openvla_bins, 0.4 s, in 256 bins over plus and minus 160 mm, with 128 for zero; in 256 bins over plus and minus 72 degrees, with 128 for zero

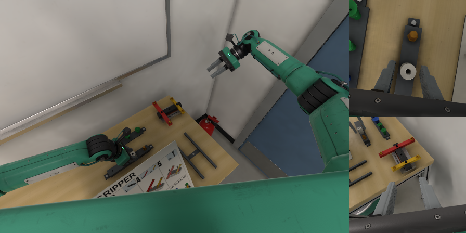R 181 -217 775, -75 52 42, -25 -80 55, 40. L -193 175 728, 32 33 89, 61 65 -46, 42. Base. Camera 741, 0 -57 -82

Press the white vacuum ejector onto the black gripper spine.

128 128 128 128 128 128 92 128 129 130 128 128 128 97 128 128 128
